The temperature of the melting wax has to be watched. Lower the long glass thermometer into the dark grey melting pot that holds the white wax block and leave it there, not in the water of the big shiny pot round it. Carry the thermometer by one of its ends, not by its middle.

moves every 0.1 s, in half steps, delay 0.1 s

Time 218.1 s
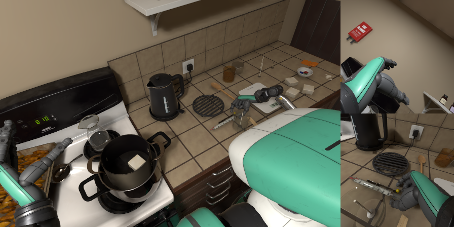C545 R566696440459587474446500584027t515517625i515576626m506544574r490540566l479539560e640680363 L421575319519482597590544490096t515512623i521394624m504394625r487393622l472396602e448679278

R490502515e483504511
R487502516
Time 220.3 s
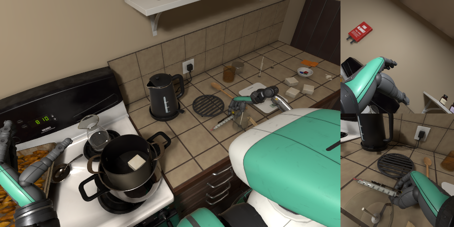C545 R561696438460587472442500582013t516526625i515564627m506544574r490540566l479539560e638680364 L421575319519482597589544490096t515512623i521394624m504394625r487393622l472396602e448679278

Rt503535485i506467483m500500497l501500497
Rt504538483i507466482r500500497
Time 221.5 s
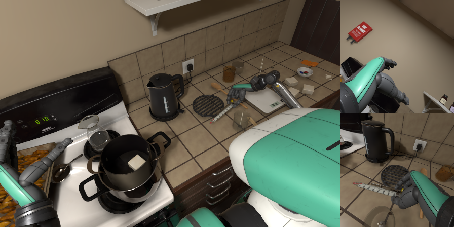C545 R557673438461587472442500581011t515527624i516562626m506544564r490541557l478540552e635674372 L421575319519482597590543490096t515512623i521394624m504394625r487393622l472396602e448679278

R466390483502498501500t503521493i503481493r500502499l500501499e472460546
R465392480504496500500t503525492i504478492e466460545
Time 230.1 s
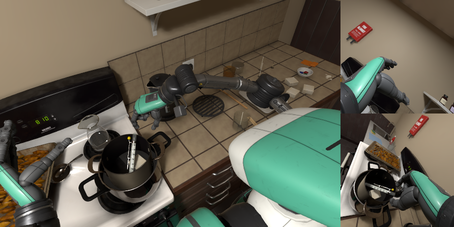C545 R464623363478597502403478498024t515520625i516574626m506544574r490540566l479539560e570618391 L420575319519482597590543490096t515512623i521394624m504394625r487393622l472396602e448679278

hold
hold
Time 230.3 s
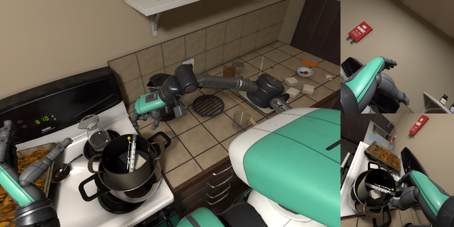C545 R464623363478597502403478498024t515520625i516574626m506544574r490540566l479539560e570618391 L420575319519482597590543490096t515512623i521394624m504394625r487393622l472396602e448679278

hold
hold
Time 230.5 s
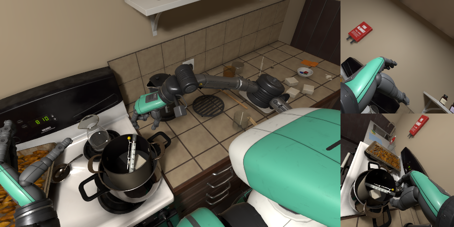C545 R464623363478597502403478498024t515520625i516574626m506544574r490540566l479539560e570618391 L420575319519482597590544490096t515512623i521394624m504394625r487393622l472396602e448679278

hold
hold
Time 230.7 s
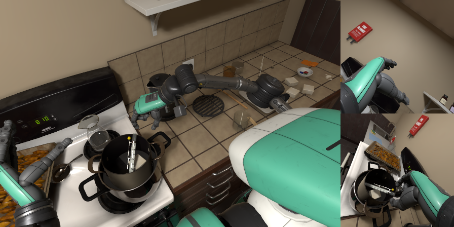C545 R464623363478597502403478498024t515520625i516574626m506544574r490540566l479539560e570618391 L420575319519482597590543490096t515512623i521394624m504394625r487393622l472396602e448679278

hold
hold
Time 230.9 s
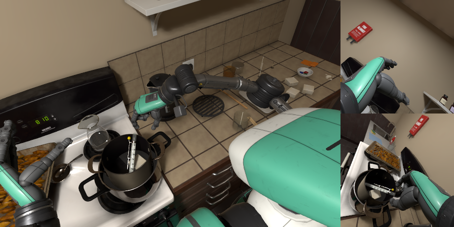C545 R464623363478597502403478498024t515520625i516574626m506544574r490540566l479539560e570618391 L420575319519482597590544490096t515512623i521394624m504394625r487393622l472396602e448679278

hold
hold
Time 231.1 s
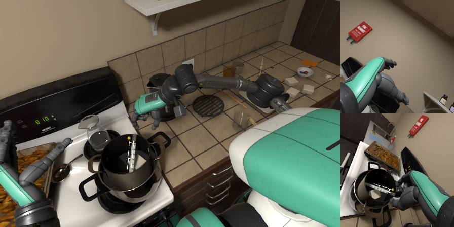C545 R464623363478597502403478498024t515520625i516574626m506544574r490540566l479539560e570618391 L420575319519482597590544490096t515512623i521394624m504394625r487393622l472396602e448679278

hold
hold
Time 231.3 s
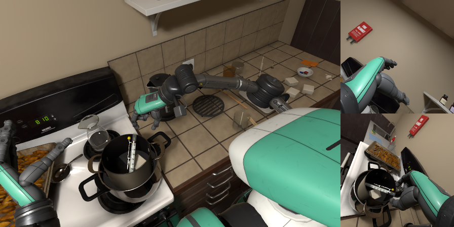C545 R464623363478597502403478498024t515520625i516574626m506544574r490540566l479539560e570618391 L420575319519482597590543490096t515512623i521394624m504394625r487393622l472396602e448679278

done
